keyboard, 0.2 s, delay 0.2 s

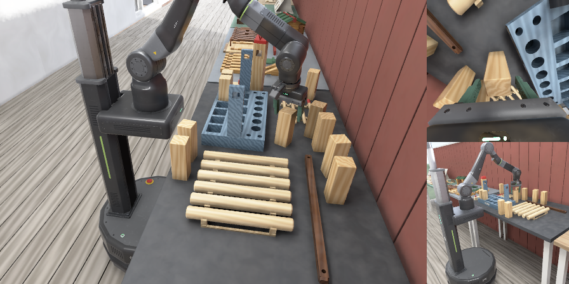R 272 510 945, 15 97 21, -80 0 60, 76. Base. Camera 1454, 1 56 83, 100 -1 0

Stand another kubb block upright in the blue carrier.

> w1 x40
